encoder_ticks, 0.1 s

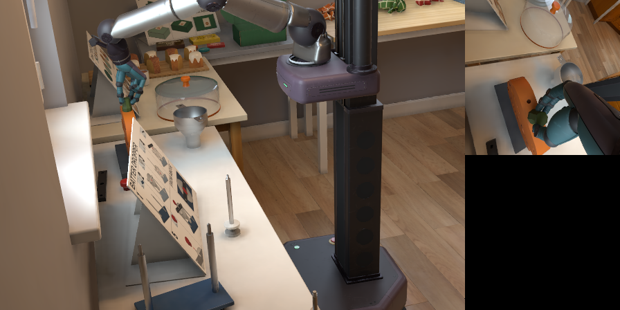R joints -20 64 -50 63 30 78 116, 640 -83 981, 26 21 -94, -70 -63 -34, 22, tips 14 28 124, 23 63 125, 6 67 125, -11 42 56, -22 42 51. Torso joints 754. Base. Camera 580 1912 1668, -12 -90 -42, -98 17 -8
1825,2774,1474,2767,2387,2934,3368,22,14,28,124,23,63,125,6,67,125,-11,42,56,-22,42,51,754,0,0,2048

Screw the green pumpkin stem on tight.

1857,2810,1455,2698,2480,3051,3679,7,17,48,118,22,57,123,6,54,121,-11,43,56,-22,42,51,754,0,0,2048
